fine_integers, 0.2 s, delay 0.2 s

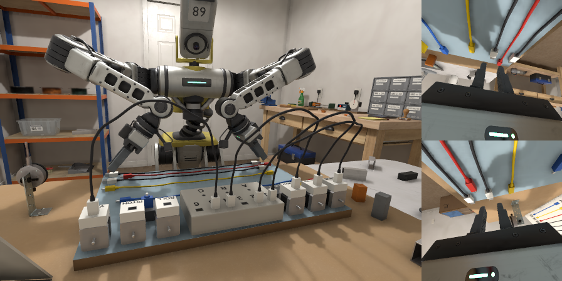R 370 -279 74, 4 -64 -77, 100 7 0, 25. L 337 184 74, -5 65 -76, -100 -7 0, 25. Base. Camera 1002 -168 285, -94 25 -22, 25 97 3
37036,-27927,7384,17483,18652,-6339,2476,33682,18444,7417,-18889,17498,6899,2475,0,0,0

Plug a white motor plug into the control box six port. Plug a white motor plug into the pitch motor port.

37005,-27951,6267,17501,18659,-6310,2476,33673,18449,6223,-18965,17607,6875,2475,3,0,0
